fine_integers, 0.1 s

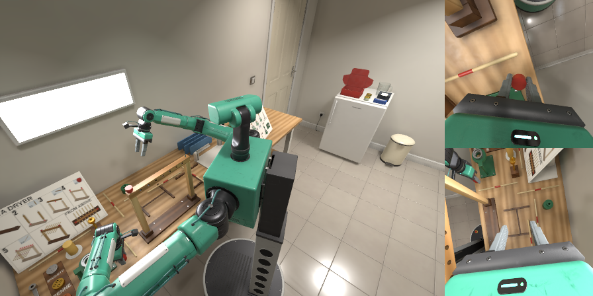R 626 -22 1206, 14 40 -90, 94 -34 0, 50. L 498 376 895, 0 0 -100, -64 77 0, 29. Base. Camera -123 635 1865, 30 -75 -59, -93 -36 -2
62555,-2176,120561,-23251,-16293,-5194,4983,49756,37569,89528,10616,-29560,-2,2948,0,0,0

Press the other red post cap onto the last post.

62541,-2192,120564,-23253,-16289,-5199,4983,47827,37063,94213,10720,-29446,177,0,-5,-2,0
